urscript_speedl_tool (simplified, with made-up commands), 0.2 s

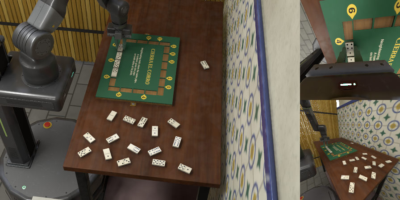R -121 1339 1522, 0 100 -1, 99 0 -13, 23. Base. Camera 1373, 1 75 66, 100 -1 0

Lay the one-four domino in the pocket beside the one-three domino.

speedl(in_tool([0.000, -0.001, 0.014, 0.00, 0.00, 0.00]), a=5)
rq_move(224)
set_base([0.000, 0.000, 0.00])
